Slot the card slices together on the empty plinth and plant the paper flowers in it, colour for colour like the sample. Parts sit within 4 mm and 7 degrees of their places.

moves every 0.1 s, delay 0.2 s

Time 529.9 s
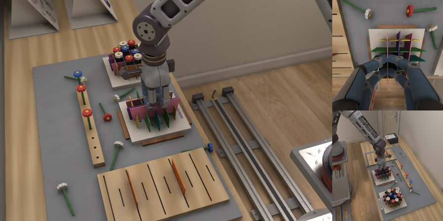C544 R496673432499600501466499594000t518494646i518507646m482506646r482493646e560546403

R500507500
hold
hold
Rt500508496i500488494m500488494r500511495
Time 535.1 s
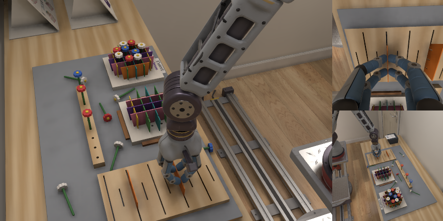C544 R512682380499600500405499468000t518493646i518507646m482507646r482493646e563539379

R500495500
R500486500
R499474501
R498464504
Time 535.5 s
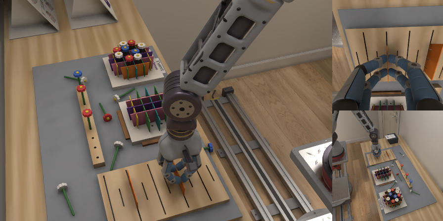C544 R512680380499600500405500468000t518494646i518507646m482507646r482494646e564539379

R495464516500509500500
R489474536500523500500
R484486552500534499500
R482492559500538499500
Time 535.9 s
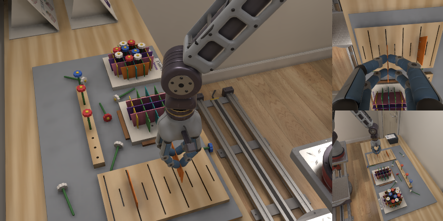C544 R511667384499600500403499476000t518494646i518507646m482507646r482494646e573534379

R482495561500538500500
R482496561501538500500
R482496561501538500500
R482496560501538500500
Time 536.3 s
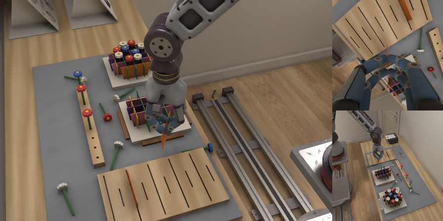C544 R503664407500600500404500527000t518494646i518507646m482507646r482494646e570536389

R482496561501538501500
R482496561501538501500
R483496557501536500500
R485498550500532500500
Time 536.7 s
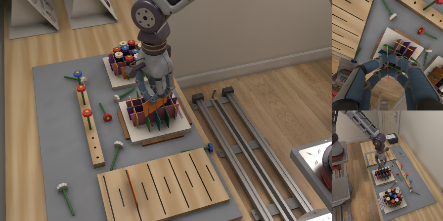C544 R496662432500600500431500573000t518494646i518507646m482507646r482494646e565541400

R488501537501524500500
R493507523501514500500
R496508510501506500500
R499505504
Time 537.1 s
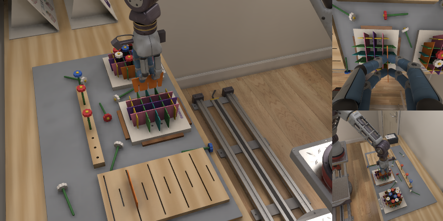C544 R490662450500600500465500594000t518494646i518507646m482507646r482494646e560548410

hold
hold
hold
hold
hold
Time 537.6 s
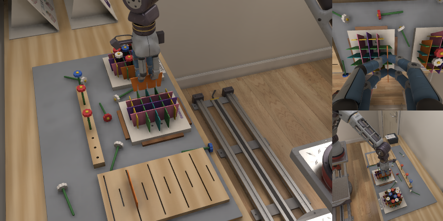C544 R489664452500600501468499595000t518494646i518507646m482507646r482494646e558550412

hold
R500505499500500501500
R500509499
R500513499500500501500
R500514499
R500516500
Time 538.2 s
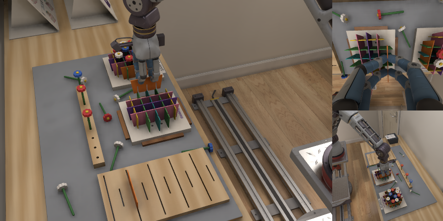C544 R489666451499600501468499595000t518494646i518507646m482507646r482494646e558550412

R500516500
R500515500
R500514500
R499513500
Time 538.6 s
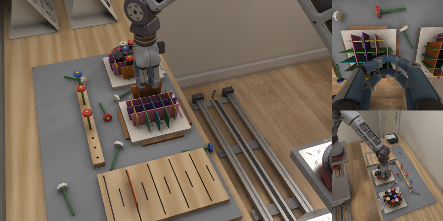C544 R489672451499600501468499595000t518494646i518507646m482507646r482494646e556553413

R500512500
R500507500
R500503500
hold
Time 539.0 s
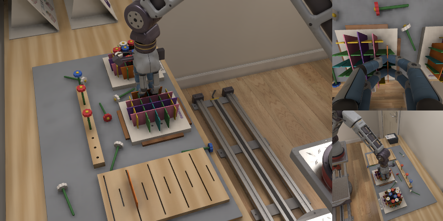C544 R489677451499600501468499595000t518494646i518507646m482507646r482494646e554555415

hold
Rt500506497i500492496m500492496r500508496
Rt500501500i500499500m500499500r500501500
Rt500499500i500501500m500501500r500499500
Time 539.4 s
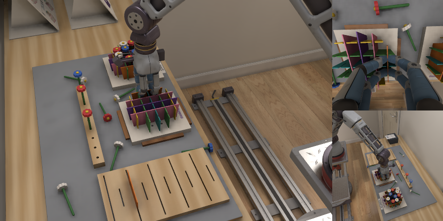C544 R489678451499600501468499595000t518494646i518507646m482507646r482494646e554555415

hold
Rt500499499i500500499m500501499r500499499
Rt500499500i500501500r500499500
Rt500495500i500504500m500504500r500496500
Rt500495500i500505500m500505500r500495500
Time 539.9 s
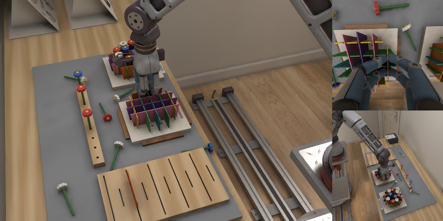C544 R489677451499600501468499595001t518492646i518509646m482509646r482492646e554555415

Rr500495500
Rm500502501r500497501
Ri500501501m500501501r500497502
hold
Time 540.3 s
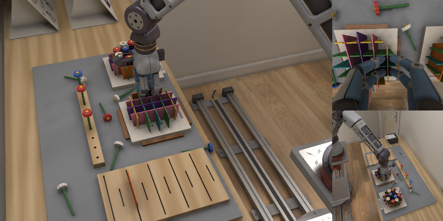C544 R489677451499600501468499595010t518487646i518513646m482513646r482489645e554555415

Rr500497501
Rt500499501r500496501
hold
R500499499
R500491498r500495501
R500483494500498500500i500501500m500501500r500494501
R499481480500489500500t500499500r500497500
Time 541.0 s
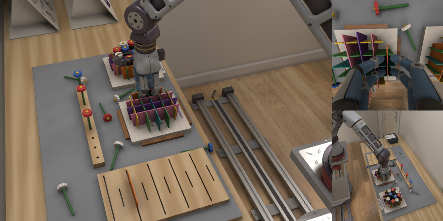C544 R489677451499600501468499595012t518486647i518514647m482514647r482488646e554555415

R497486463500479500500r500500499
R496491449500471500500r500502500
R496497442500467500500r500502500
R496501439500466499500
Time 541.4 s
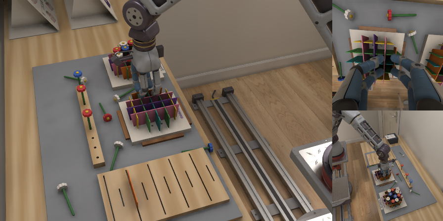C544 R489671444498600501455499589013t518485647i518515647m482515647r482483647e556551409

R496501439500466499500
R496501439499466499500
R496501439499466500500
R496501439499466500500
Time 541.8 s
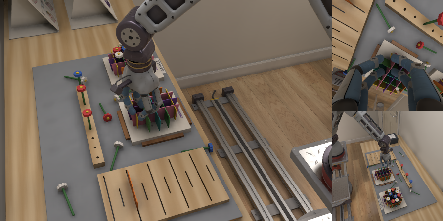C544 R487670420499600501420499559014t518485647i518515647m482515647r482485647e556547398

R496501439500466500500
R496501439500466500500
R496501441500467500500
R496504448499470499500
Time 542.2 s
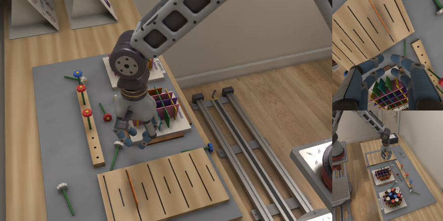C544 R486671395499600500401499516014t518485647i518515647m482515647r482485647e556545386

R497508457499474499500
R498512472499484500500
R499513486
R499510496500499500500
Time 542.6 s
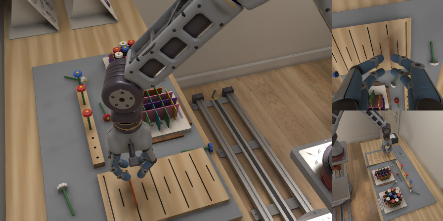C544 R485673374500600500404500473014t518485647i518515647m482515647r482485647e554546376

hold
hold
hold
hold
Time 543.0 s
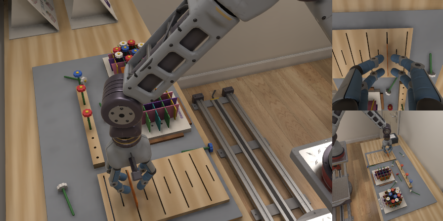C544 R485676370500600500405500468014t518485647i518515647m482515647r482485647e552547374

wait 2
R500506500
R500512501t500503500i500497500m500498500r500502500
R500515501t500506500i500494500m500495500r500506500
R500512501m500495500
Rt500506500i500494500m500495500r500506500
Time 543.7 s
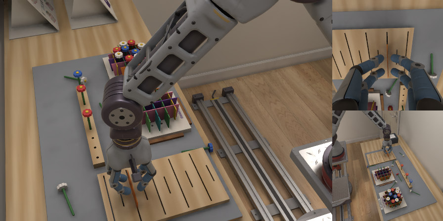C544 R485678370500600500405500468013t518485647i518515647m482515647r482485647e551548374

R500503500499501500500t500506500i500494500m500494500r500506500
Rm500494500r500506500
R500500500500500500500t500503499i500496498m500497499r500503499
Rt500506496i500490494m500491495r500508495
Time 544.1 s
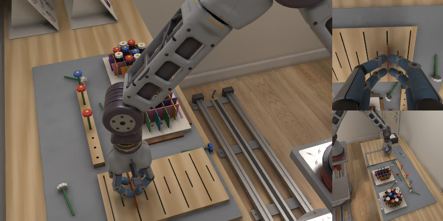C544 R485682370500600500405500468000t518492647i518508647m482509647r482492647e549550374

Rt500511494i500484491m500486492r500514492
Rt500512494i500482491m500484492r500516491
Ri500483492m500485493
hold
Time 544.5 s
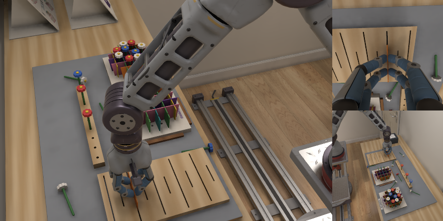C544 R485682370500600500405500468000t518494647i518507646m482507646r482494646e549550374

Rr500515493
hold
R500495500
R500485500
R502478508500507500500
R506477522500519500500
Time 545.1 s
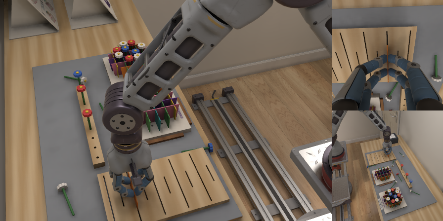C544 R485681370500600500405500468000t518494646i518507646m482507646r482494646e549550374

R510480539500532500500
R514483551500542500500
R516485558500547500500
R516485560500549500500
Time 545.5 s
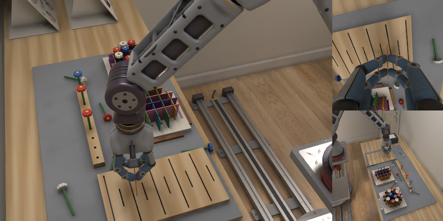C544 R487672378499600500400499491000t518494646i518507646m482507646r482494646e555545378

R516486560500549500500
R516486559500550499500
R515487556501547499500
R513488550501543500500
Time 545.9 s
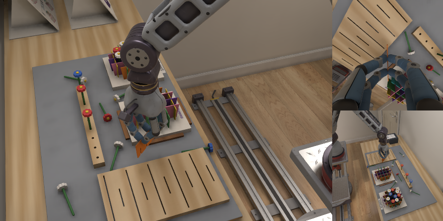C544 R493667402499600499416500555000t518494646i518507646m482507646r482494646e562541389

R510494538501533500500
R506503524500520500500
R503507511500508499500
R501505504
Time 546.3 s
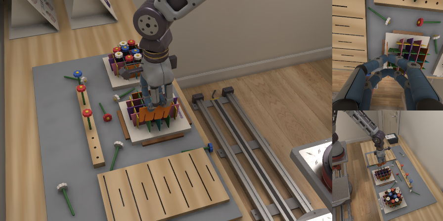C544 R498662422499600500461500592000t518494646i518507646m482505645r482496645e567540397

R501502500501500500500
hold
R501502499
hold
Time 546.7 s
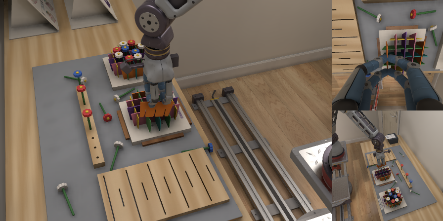C544 R498663425499600500469500595000t519494646i518507646m482505645r482496645e566540398

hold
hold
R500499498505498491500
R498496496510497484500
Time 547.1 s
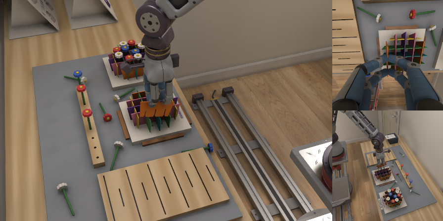C544 R498663425499600500469500595000t519494646i518507646m482506646r482495646e566540398

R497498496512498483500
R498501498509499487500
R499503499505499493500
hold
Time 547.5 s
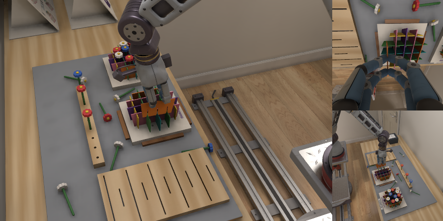C544 R499662425516598512466494594000t519494646i518507646m482506646r482495646e561543396

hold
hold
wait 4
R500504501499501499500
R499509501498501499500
